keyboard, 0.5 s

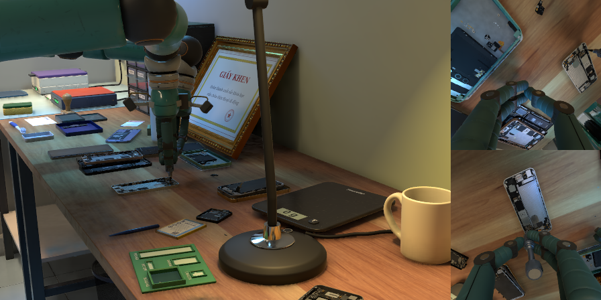R -125 327 1230, 1 100 0, -11 0 99, 4, tips 0 -10 145, 12 10 146, -12 12 145. L -137 353 1381, -20 95 -23, -34 -29 -90, 0, tips 0 6 145, 12 -4 146, -12 -3 146. Base. Camera 391, -1 25 97, 100 2 0

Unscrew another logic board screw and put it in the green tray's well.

R> x4 thumb 0 6 -4 index 0 -5 -3 middle 0 -4 -3
